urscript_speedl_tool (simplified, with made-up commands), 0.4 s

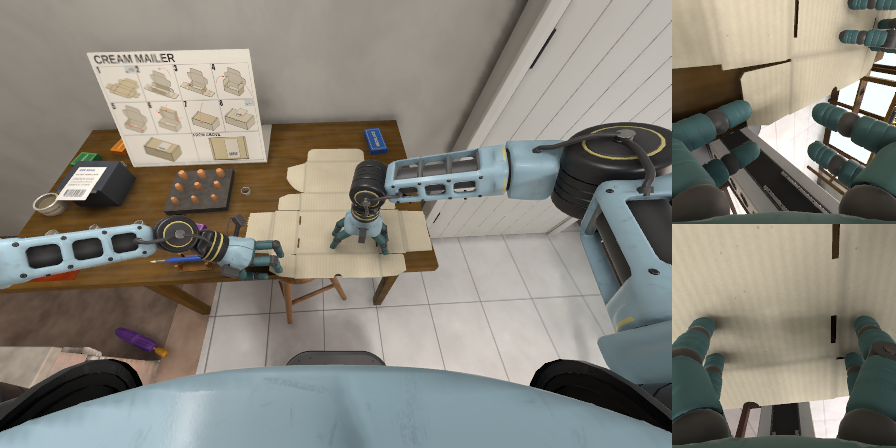R 62 566 299, 0 100 0, 99 0 -13, 112, tips 18 -66 131, 19 66 131, -19 66 131, -19 -66 131. L -136 549 223, 69 72 1, 72 -69 1, 43, tips 19 28 112, 19 -31 115, -19 -28 112, -19 28 112. Base. Head 0 58. Camera 580, 0 85 53, 100 0 0

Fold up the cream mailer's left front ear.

right: speedl(in_tool([0.000, 0.000, 0.000, 0.00, 0.00, 0.00]), a=5)
right: rq_move(24)
right: set_thumb([0.000, 0.000, 0.000])
right: set_index([0.000, 0.000, 0.000])
right: set_middle([0.000, 0.000, 0.000])
right: set_ring([0.000, 0.000, 0.000])
left: speedl(in_tool([0.000, 0.104, -0.003, 0.00, 0.00, 0.00]), a=5)
left: rq_move(164)
left: set_thumb([0.000, 0.000, 0.000])
left: set_index([0.000, 0.006, -0.005])
left: set_middle([0.000, 0.000, 0.000])
left: set_ring([0.000, 0.000, 0.000])
set_base([0.000, 0.000, 0.000])
set_head([0.00, 0.00])
